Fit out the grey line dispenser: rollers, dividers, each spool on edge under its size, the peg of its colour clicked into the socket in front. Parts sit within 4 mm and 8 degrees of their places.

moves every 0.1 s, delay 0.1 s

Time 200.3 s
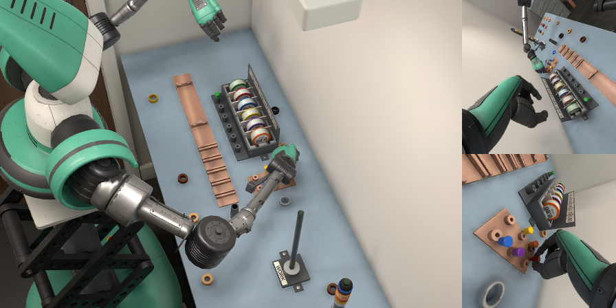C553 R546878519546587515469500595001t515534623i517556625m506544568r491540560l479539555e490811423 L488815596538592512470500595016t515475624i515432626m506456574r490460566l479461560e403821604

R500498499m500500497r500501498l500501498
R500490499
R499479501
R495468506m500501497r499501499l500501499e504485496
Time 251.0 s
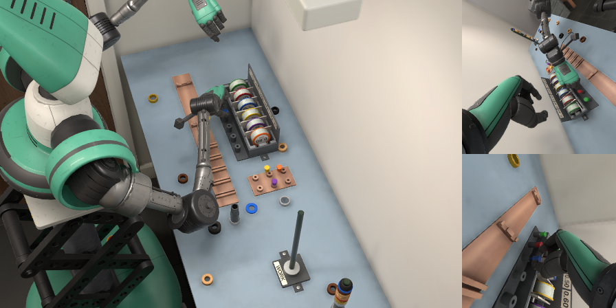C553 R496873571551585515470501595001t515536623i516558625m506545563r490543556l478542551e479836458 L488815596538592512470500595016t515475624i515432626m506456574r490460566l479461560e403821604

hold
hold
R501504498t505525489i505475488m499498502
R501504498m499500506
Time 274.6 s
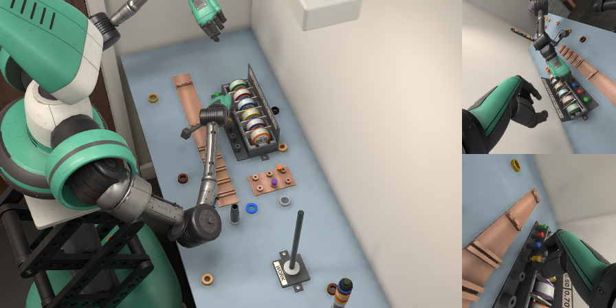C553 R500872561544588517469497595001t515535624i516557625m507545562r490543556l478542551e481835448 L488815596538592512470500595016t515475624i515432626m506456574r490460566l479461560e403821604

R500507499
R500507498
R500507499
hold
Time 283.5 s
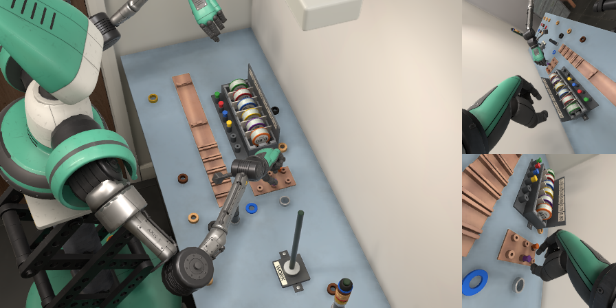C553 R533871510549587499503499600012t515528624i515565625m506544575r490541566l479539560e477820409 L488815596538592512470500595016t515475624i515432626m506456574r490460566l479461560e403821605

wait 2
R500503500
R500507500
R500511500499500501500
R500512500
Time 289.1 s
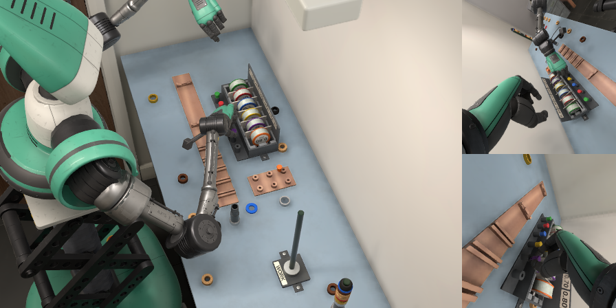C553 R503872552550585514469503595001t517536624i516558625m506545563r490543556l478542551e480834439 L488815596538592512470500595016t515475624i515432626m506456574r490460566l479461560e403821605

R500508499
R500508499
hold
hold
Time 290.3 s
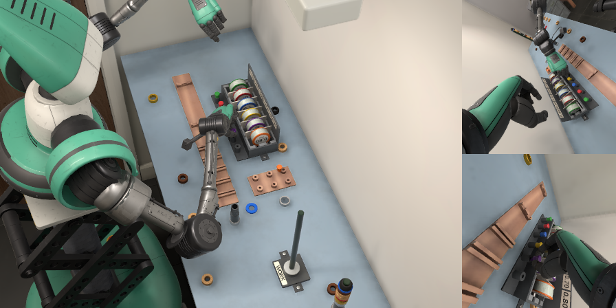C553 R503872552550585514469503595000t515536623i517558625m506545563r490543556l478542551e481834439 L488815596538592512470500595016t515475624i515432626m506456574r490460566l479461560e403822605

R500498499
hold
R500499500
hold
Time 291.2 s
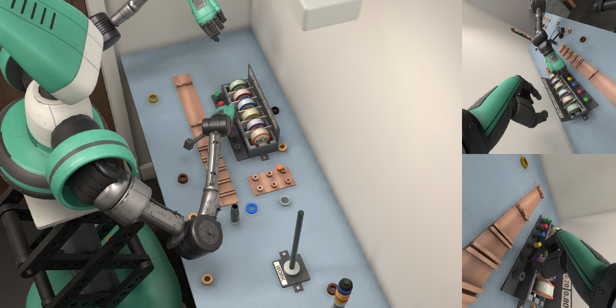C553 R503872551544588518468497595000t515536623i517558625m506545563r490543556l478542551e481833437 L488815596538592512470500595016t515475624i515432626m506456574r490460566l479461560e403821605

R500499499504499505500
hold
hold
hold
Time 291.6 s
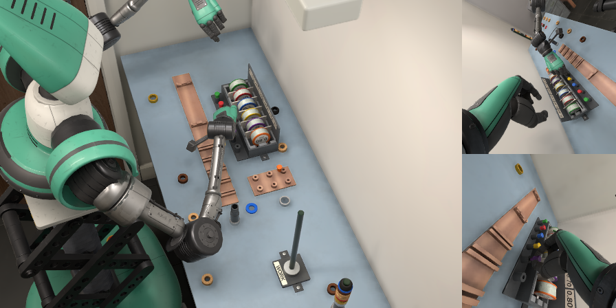C553 R503872551540589521468492594000t515536623i517558625m506545563r490543556l478542551e481833436 L488815596538592512470500595016t515475624i515432626m506456574r490460566l479461560e403822605

R500502500500500499500
R500504500500500498500
R499507499500500498500
R499507499
R500507498
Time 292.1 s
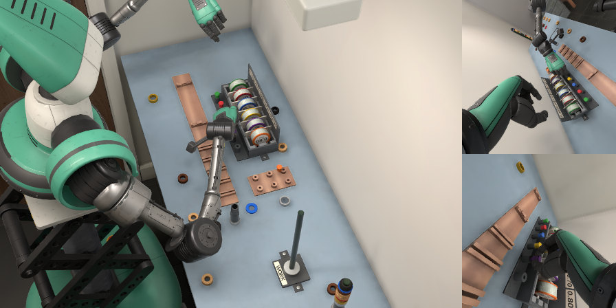C553 R503873551542588522468492594000t515536623i517558625m506545563r490543556l478542551e480833436 L488815596538592512470500595016t515475624i515432626m506456574r490460566l479461560e403821605

Rt506524490
hold
hold
Rm499500505
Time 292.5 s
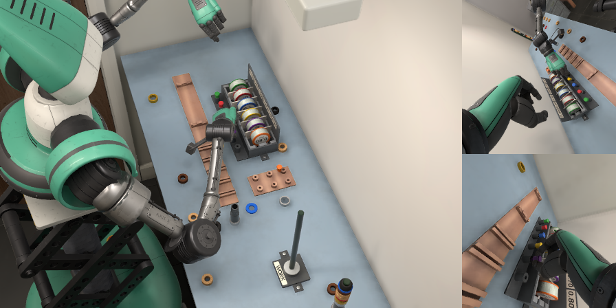C553 R503873551542588522467492594000t515536623i517558625m506545563r490543556l478542551e480833436 L488815596538592512470500595016t515475624i515432626m506456574r490460566l479461560e403822605

Rm500500506
hold
Rm500501506
Rm499501506
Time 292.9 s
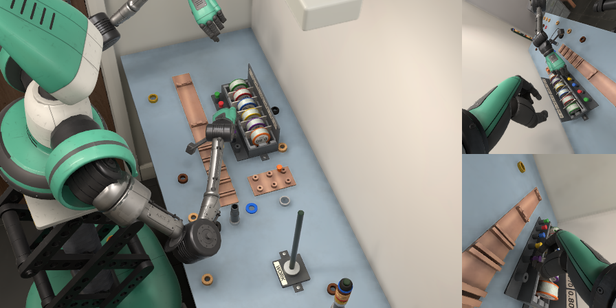C553 R503873551542588522467492594000t515536623i517558625m506545568r490543556l478542551e480833436 L488815596538592512470500595016t515475624i515432626m506456574r490460566l479461560e403822605

Rm499501506
Rt505524490m499501506
Rm500502506
Rm500502506
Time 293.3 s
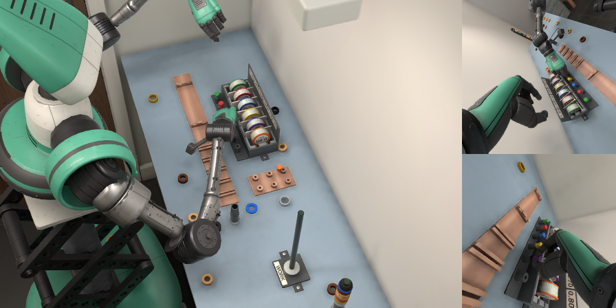C553 R503873551542588522467492594001t515536623i517558625m505546575r490543556l478542551e480833436 L488815596538592512470500595016t515475624i515432626m506456574r490460566l479461560e403822605

Rm500503506
Rm500503506
Rm500503506
Rm500504506
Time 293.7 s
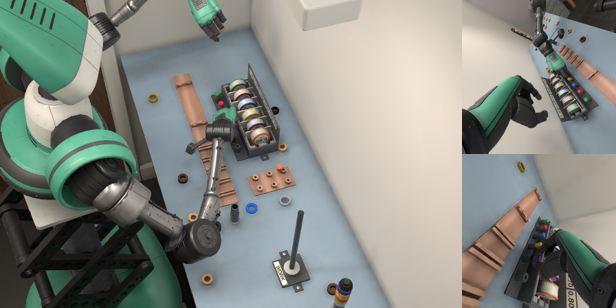C553 R503873551542588522467492594002t515536623i517558625m505549583r490543556l478542551e480833436 L488815596538592512470500595016t515475624i515432626m506456574r490460566l479461560e403822605

Rm500495500
Rm500501504
Rm499505506
Rm499504506
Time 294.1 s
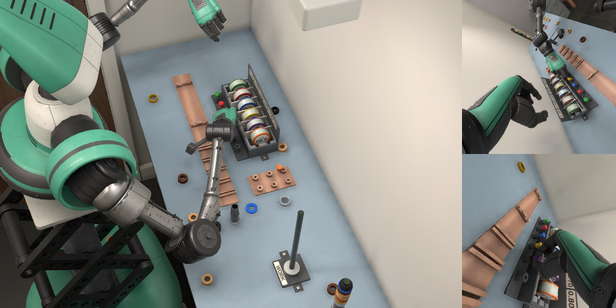C553 R503873551542588522467492594002t515536623i517558625m506549588r490543556l478542551e480833436 L488815596538592512470500595016t515475624i515432626m506456574r490460566l479461560e403822605

Rm499505506
Rm500504505
Rm500504505
Rm500503504
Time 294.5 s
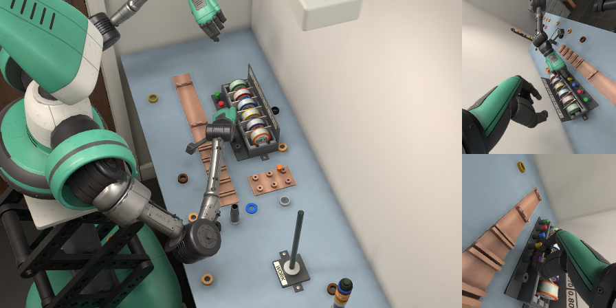C553 R503873551542588522467492594006t515536623i517558625m505555596r490543556l478542551e480833436 L488815596538592512470500595016t515475624i515432626m506456574r490460566l479461560e403822605

hold
hold
Rm500495501
hold
Rm500495501
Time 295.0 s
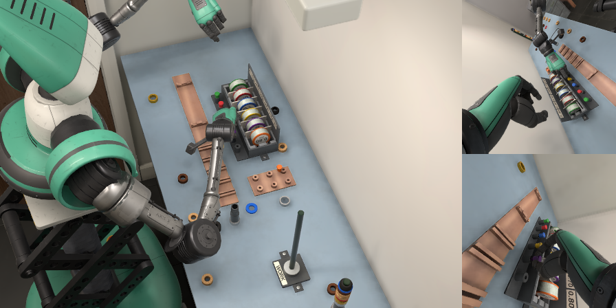C553 R503873551542588522467492594006t515536623i517558625m505557599r490543556l478542551e480833436 L488815596538592512470500595016t515475624i515432626m506456574r490460566l479461560e403822605

Rm500495501
hold
Rm500497502
Rm500499503
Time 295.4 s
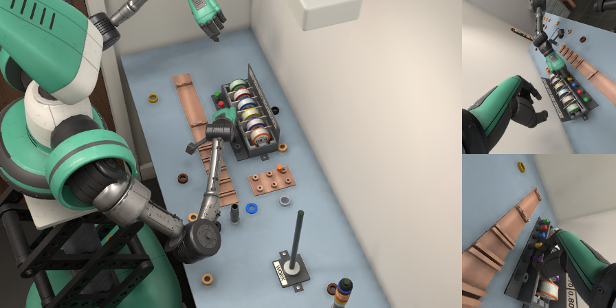C553 R503873551542588522467492594003t515536623i517558625m505550601r490543556l478542551e480833436 L488815596538592512470500595016t515475624i515432626m506456574r490460566l479461560e403822605

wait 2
Rm500499502
Rm500500503
Rm500500503
Rm500501504
hold
Rm500502504
Rm500502504
hold
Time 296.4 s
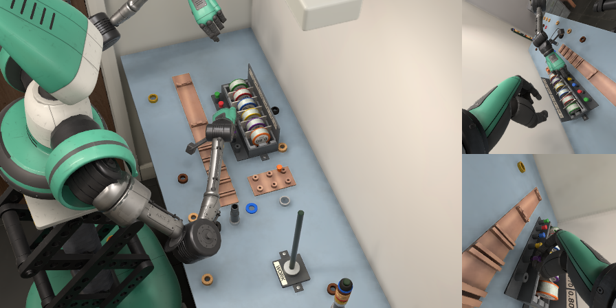C553 R503873551542588522467492594003t515536623i517558625m505550610r490543556l478542551e480833436 L488815596538592512470500595016t515475624i515432626m506456574r490460566l479461560e403822605

hold
Rm500506505
Rm499508506
Rm499509506
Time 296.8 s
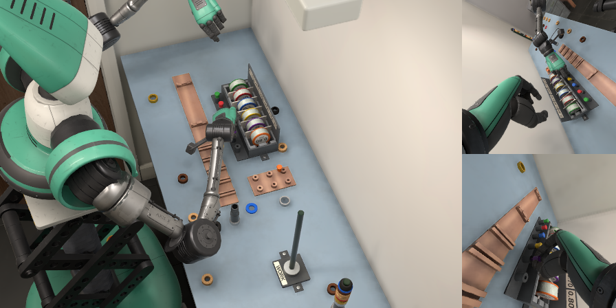C553 R503873551542588522467492594003t515536623i517558625m505550611r490543556l478542551e480833436 L488815596538592512470500595016t515475624i515432626m506456574r490460566l479461560e403821605

Rm499509506
Rm499509505
Ri503478490m500507505
hold
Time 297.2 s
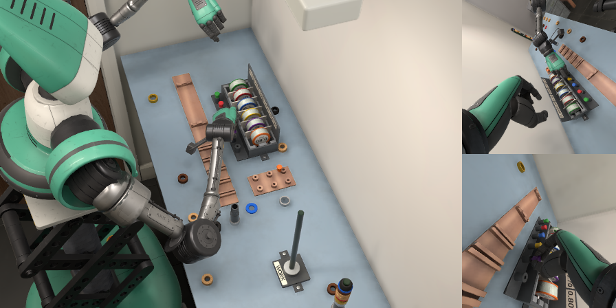C553 R503873551542588522467492594005t516536623i517558625m504555613r490543556l478542551e480833436 L488815596538592512470500595016t515475624i515432626m506456574r490460566l479461560e403822605

hold
hold
hold
R499508496
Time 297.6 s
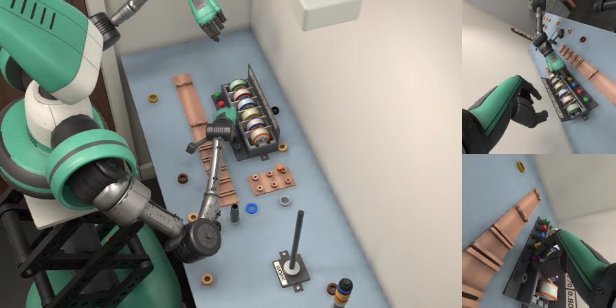C553 R503873552542588522467492594006t515537623i520558625m504558614r490543556l478542551e480833436 L488815596538592512470500595016t515475624i515432626m506456574r490460566l479461560e403822605

R499511495
R500514494
R500515493m500494501
Rm501494501
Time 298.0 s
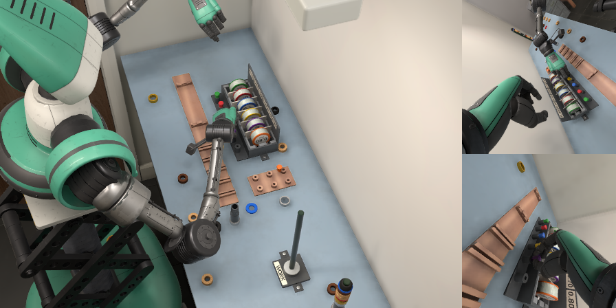C553 R503873551543587523467491594006t514538623i521558625m504560614r490543556l478542551e480834435 L488815596538592512470500595016t515475624i515432626m506456574r490460566l479461560e403821605

hold
R501514494i499483493
Rm501494501
hold
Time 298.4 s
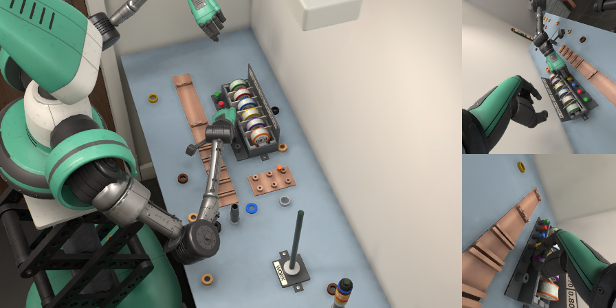C553 R503874551543587524467491594006t514538623i520558626m505559614r490543556l478542551e480834435 L488815596538592512470500595016t515475624i515432626m506456574r490460566l479461560e403822605

R501515493
R501517492
R502515494
R501515494
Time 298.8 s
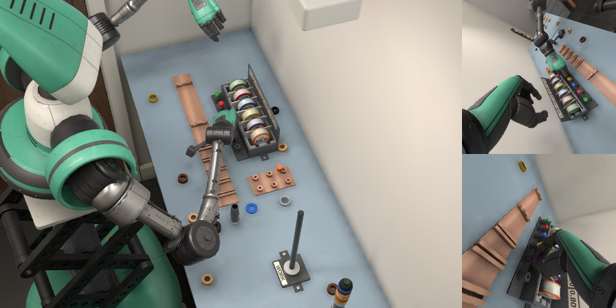C553 R503875551543587524467491594004t516538623i520559626m505554612r490543556l478542551e480834434 L488815596538592512470500595016t515475624i515432626m506456574r490460566l479461560e403822605

hold
hold
hold
R501512495t503514495i500489496m500499501
R500509497m500498500
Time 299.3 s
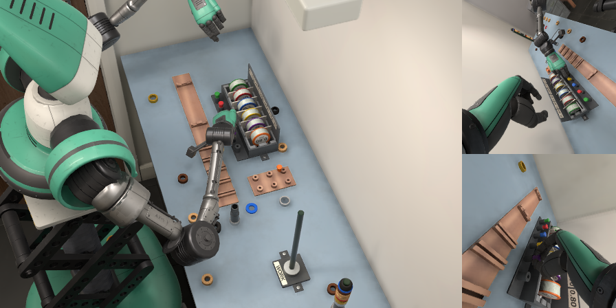C553 R503875551543587524467490594004t516538623i520560626m505554612r490543556l478542551e480834434 L488815596538592512470500595016t515475624i515432626m506456574r490460566l479461560e403822605

R500507499
R500504500
R499501501
R499499501t502509497i500493498
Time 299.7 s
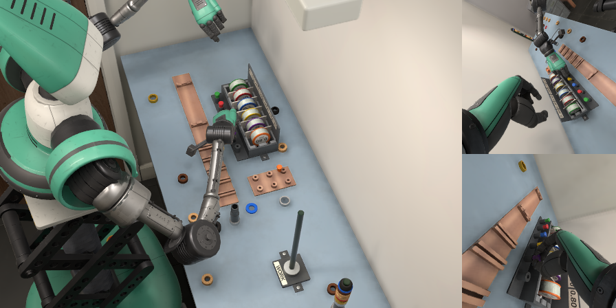C553 R503875551542588522468492594004t516537623i520559626m505553612r490543556l478542551e480834435 L488815596538592512470500595016t515475624i515432626m506456574r490460566l479461560e403822605

R499498501
Rm500502502
hold
hold
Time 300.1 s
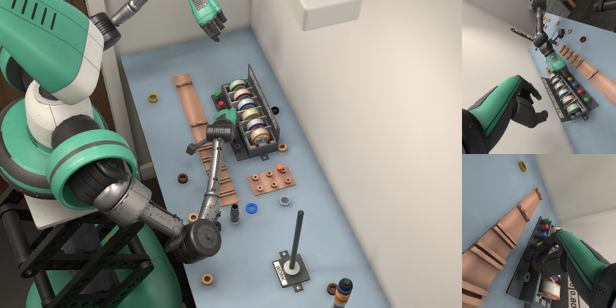C553 R503874551542588521468493594005t516536624i520559626m505552613r490543556l478542551e480834436 L488815596538592512470500595016t515475624i515432626m506456574r490460566l479461560e403821605

R499500501t501505498i500497499m500500501
R499501501t499500500i500499500m500499499
Rt500499500i500501500
R500500500t500499500i500502500
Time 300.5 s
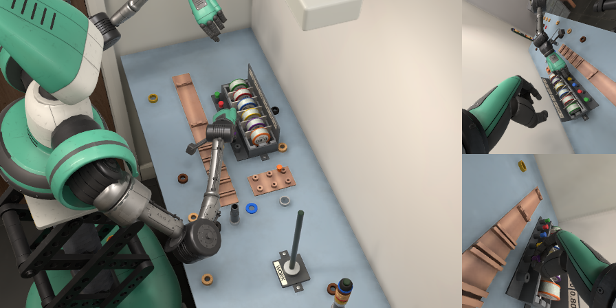C553 R503874551542588521468492594006t516534624i520559626m505552613r490543556l478542551e480834436 L488815596538592512470500595016t515475624i515432626m506456574r490460566l479461560e403821605

Rt501499500i500503500
R500497500t501498500i500504500m500499498r500500501
R500489499t500495500i498505500m500491482r500499502l500499501
R501479498i497504500m500492474r500498506l500498505
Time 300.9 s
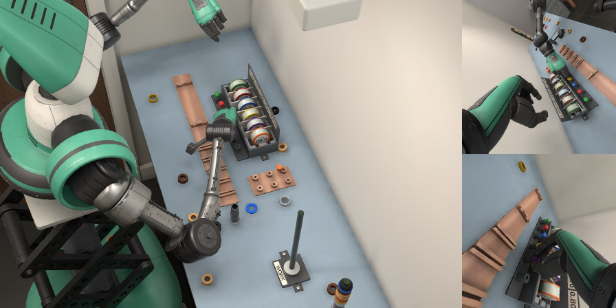C553 R503874551542588521468493594010t516532624i520563626m505551611r490543556l478542551e480834436 L488815596538592512470500595016t515475624i515432626m506456574r490460566l479461560e403821605

R507469494500502499500t499496500m501495475r500499504l500498504
R515464487499505499500i497501500m501499482r500499506l501499506
R527466478498509499500i499500500m501499492r500499505
R536475470498511499500i499500500m500501494r500499505l501500504
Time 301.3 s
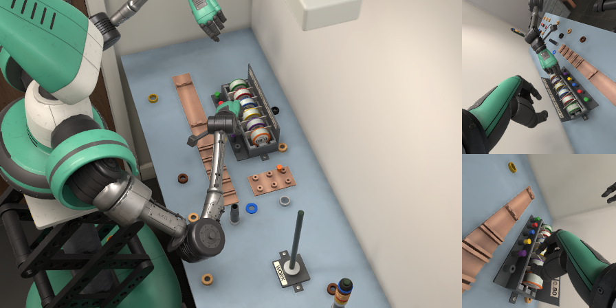C553 R508860546544588518474494596012t515528624i516566626m506543580r490540563l478539557e484829433 L488815596538592512470500595016t515475624i515432626m506456574r490460566l479461560e403821605

R542487465498513499500i499500500m500501496r500500502
R544496463498514499500m500500496r500500501
R544507464497514499500
R541515466497513499500m500499498
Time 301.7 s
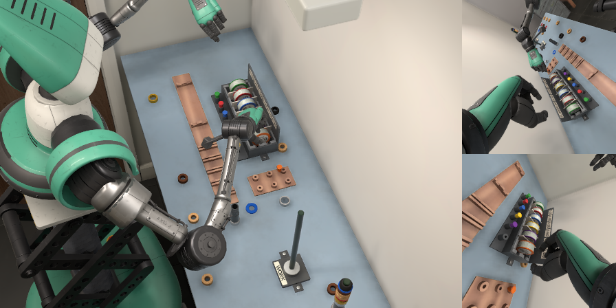C553 R524856533547588508489496599013t515527624i515566626m506544576r490540566l479539559e484825426 L488815596538592512470500595016t515475624i515432626m506456574r490460566l479461560e403822605

R533525473498510499500
R524530480499507499500
R513529489499504499500
R506521495
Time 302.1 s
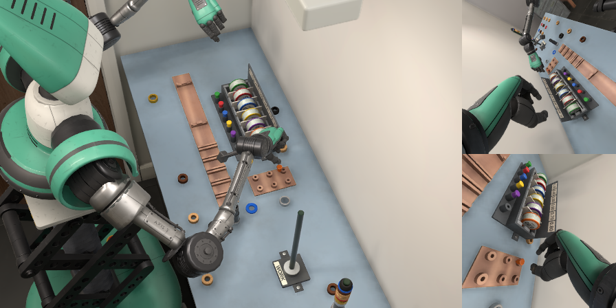C553 R536867523549587500502499600012t515527624i515566626m506544575r490540566l479539559e482825422 L488815596538592512470500595016t515475624i515432626m506456574r490460566l479461560e403822605

R501512499
hold
hold
hold
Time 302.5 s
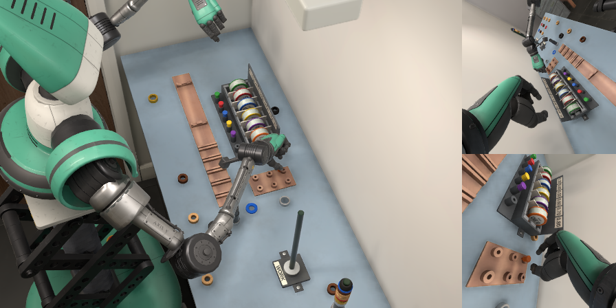C553 R537871522549587499503499600012t515527624i515566626m506544575r490540566l479539559e481826422 L488815596538592512470500595016t515475624i515432626m506456574r490460566l479461560e403821605

hold
R499504499500501500500
R499508499
R499512499
R500513500
R500512500
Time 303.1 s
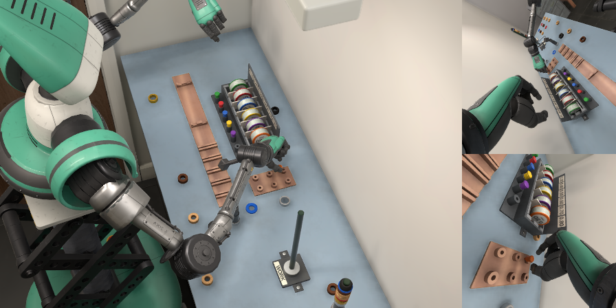C553 R537874522549587499504499600012t515527624i515566626m506544575r490540566l479539559e480828422 L488815596538592512470500595016t515475624i515432626m506456574r490460566l479461560e403821605

R500510500
hold
hold
hold
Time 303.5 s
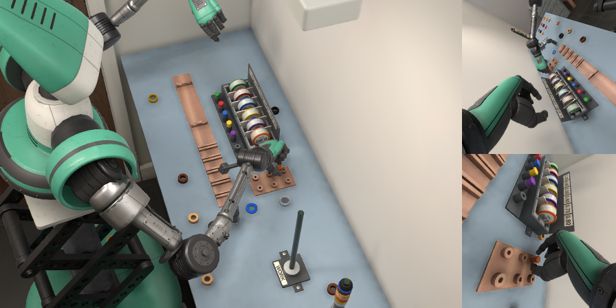C553 R537878522549587499504499600012t515527624i515566626m506544575r490540566l479539559e480828422 L488815596538592512470500595016t515475624i515432626m506456574r490460566l479461560e403822605

Rt500502500i500496500
Rt500505500i500494500
hold
Rt500504500i501494500
Rt500504500i501494500
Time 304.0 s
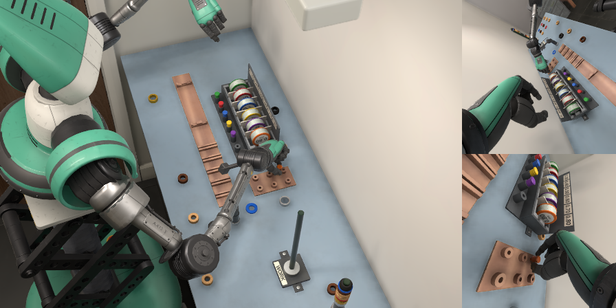C553 R537878522549587499504499600006t515531624i515561626m506543574r490540566l479539559e480828422 L488815596538592512470500595016t515475624i515432626m506456574r490460566l479461560e403821605

Rt500504500i501494500
Rt500504499i501493498
Rt501515495i502484493m500500497r500501498l500500498
Rt503525489i505475487r500500497
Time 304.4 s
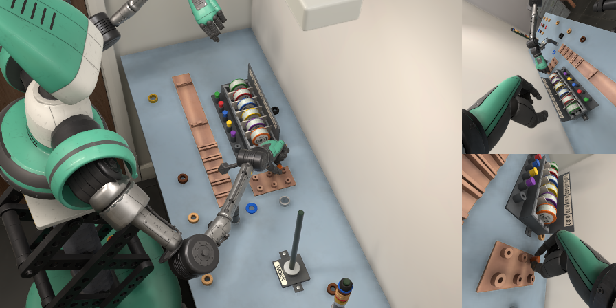C553 R537878522549587499504499600003t515532625i516557626m506543574r490540566l479539559e480828422 L488815596538592512470500595016t515475624i515432626m506456574r490460566l479461560e403822605

Rt503528488i505474487m500500497l501500497
Rt503528488i505473487m500500497r500500497
Rt503527489m500500497r500500497l501501498
Rm500500497l500500498
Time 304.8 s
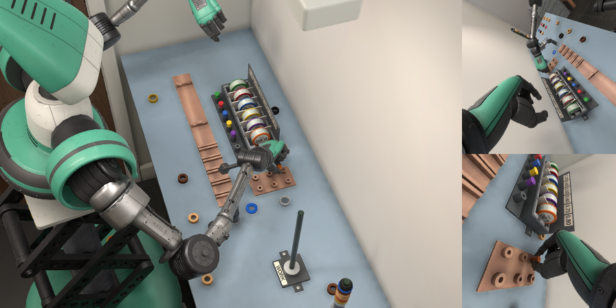C553 R537878522549587499504499600001t515534624i516556625m506544571r490540563l479539556e480828422 L488815596538592512470500595016t515475624i515432626m506456574r490460566l479461560e403822605

Ri505472486m500500497r500500497l500500498
hold
Rm500500497r500501497l500501498
R500494500
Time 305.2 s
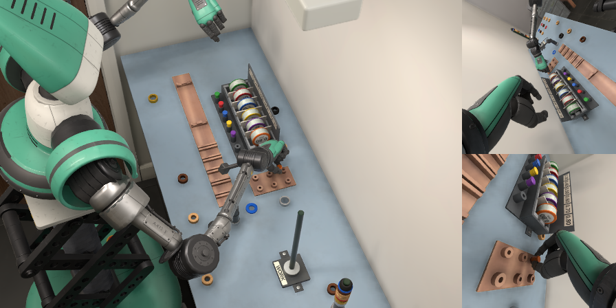C553 R537878522549587499504499600001t515534624i516556625m506544567r490540560l479540554e480828422 L488815596538592512470500595016t515475624i515432626m506456574r490460566l479461560e403822605

R500485500m500500497r500501498l500501498
R497475502500499500500
R490469507500496500500
R478472514501492500500m500501498r500501499l500501499
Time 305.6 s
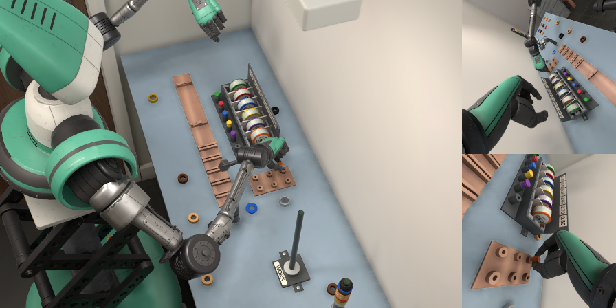C553 R537873522549587499503499600001t515534624i516556625m506544564r490541557l478541552e481827422 L488815596538592512470500595016t515475624i515432626m506456574r490460566l479461560e403822605

R464482522502488501500
R454492528502485501500
R451498530502483500500t504527489r499501499
R455503528502484500500
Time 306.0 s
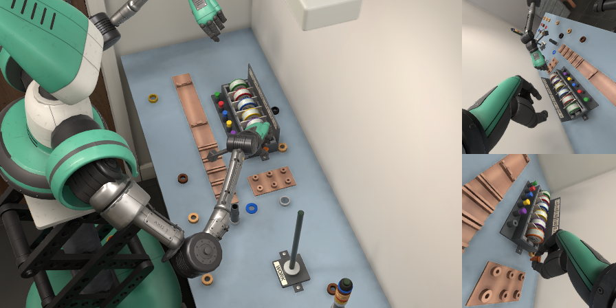C553 R524865530548587508488497599001t515534624i516556625m506545563r490542556l478542551e482826423 L488815596538592512470500595016t515475624i515432626m506456574r490460566l479461560e403821605

R460509524502486500500e499506510
R471512518502490501500
R484514510
R493513504500498501500
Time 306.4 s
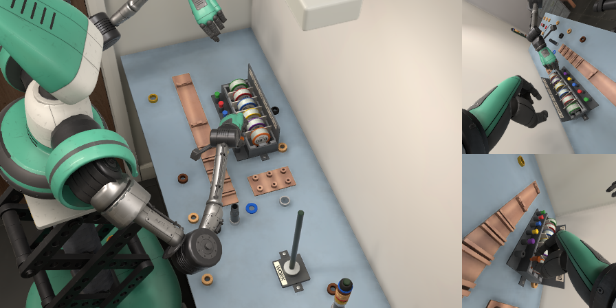C553 R507868541545587520469495595001t515534624i516556625m506545563r490542556l478542551e481830427 L488815596538592512470500595016t515475624i515432626m506456574r490460566l479461560e403821604

R498508501500499500500
hold
hold
hold
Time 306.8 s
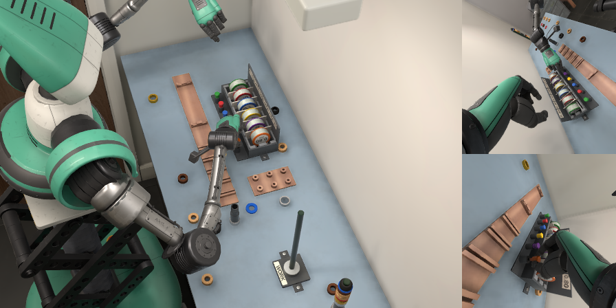C553 R506871542545587520468495595001t515534624i516556625m506545563r490542556l478542551e480830427 L488815596538592512470500595016t515475624i515432626m506456574r490460566l479461560e403821604

R500500499500500503500
R501500499499500505500
R501499499499500506500
R500499500499500506500
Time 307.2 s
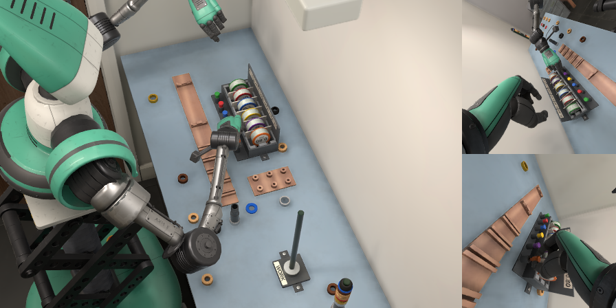C553 R506871541541589519468494595001t515534624i516556625m506545563r490542556l478542551e481830427 L488815596538592512470500595016t515475624i515432626m506456574r490460566l479461560e403821604

hold
R500499500500500502500
R500500500
hold
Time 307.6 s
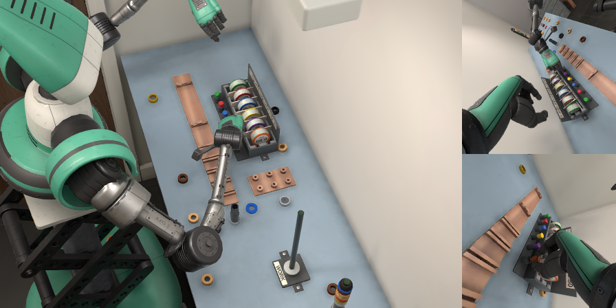C553 R506871541537591519468493595001t515534624i516556625m506545563r490542556l478542551e481829428 L488815596538592512470500595016t515475624i515432626m506456574r490460566l479461560e403821604

R500500500
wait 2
R500501500499499499500
R499503500
R499506500
R499507499
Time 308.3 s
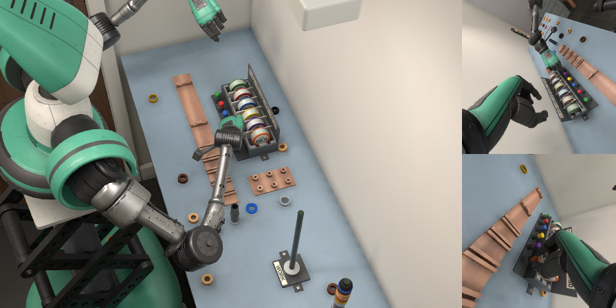C553 R506872541537591519467494594001t515534624i516556625m506545563r490542556l478542551e481829428 L488815596538592512470500595016t515475624i515432626m506456574r490460566l479461560e403821604

R500506498
hold
hold
hold
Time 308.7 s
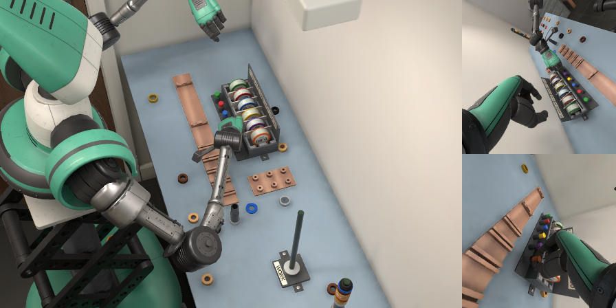C553 R506873541538591519467494594001t514535624i516557626m506545563r490542556l478542551e481830428 L488815596538592512470500595016t515475624i515432626m506456574r490460566l479461560e403821604

Rt505526489i505473487m499500505r500501500
hold
Rm500500506
Rm500500506
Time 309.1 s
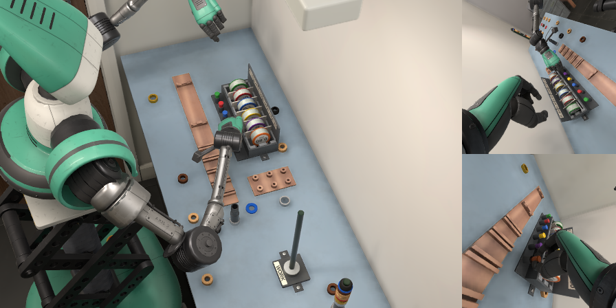C553 R506873541538591519467494594001t515535624i517557626m506545567r490543556l478542551e481830428 L488815596538592512470500595016t515475624i515432626m506456574r490460566l479461560e403821604

Rt505526489m500501506
Rm499501506
Rm499501506
Rm500502506
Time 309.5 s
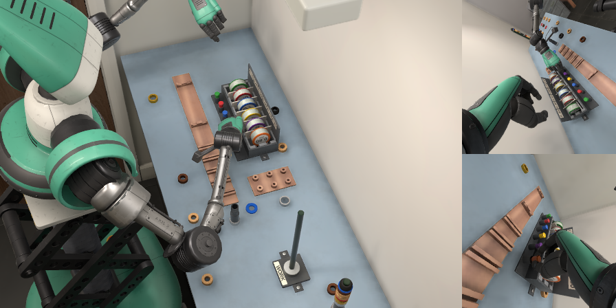C553 R506873541538591519467494594001t515535624i517557626m506545573r490543556l478542551e481830428 L488815596538592512470500595016t515475624i515432626m506456574r490460566l479461560e403821604

Rm500502506
Rm500503506
Rm500503506
Rm500503506
